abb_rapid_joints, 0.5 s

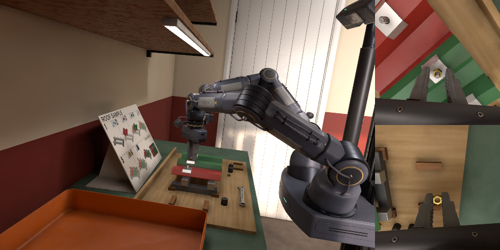R joints 19 37 31 78 -40 75 -167, 542 -259 135, 0 0 -100, 10 -99 0, 12. L joints -2 61 46 67 -56 83 -85, 553 2 105, 0 0 -100, 69 -72 0, 23. Torso joints 509. Base. Camera 428 1059 439, 14 -97 -19, -98 -16 9
T_ROB_R: MoveAbsJ [19.3,37.3,30.7,78.3,-39.5,74.8,-166.8], vmax, fine, tool0;
T_ROB_R: g_MoveTo 12.0;
T_ROB_L: MoveAbsJ [-2.4,61.3,45.9,67.4,-56.4,82.9,-84.7], vmax, fine, tool0;
T_ROB_L: g_MoveTo 23.0;
Set_torso [509.3];
Set_base [0.0,0.0,0.0];

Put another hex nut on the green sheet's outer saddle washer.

T_ROB_R: MoveAbsJ [19.3,37.2,30.7,78.2,-39.5,74.9,-166.9], vmax, fine, tool0;
T_ROB_R: g_MoveTo 0.0;
T_ROB_L: MoveAbsJ [-5.9,58.6,38.0,67.2,-50.1,79.7,-33.9], vmax, fine, tool0;
Set_base [0.0,-0.1,0.0];
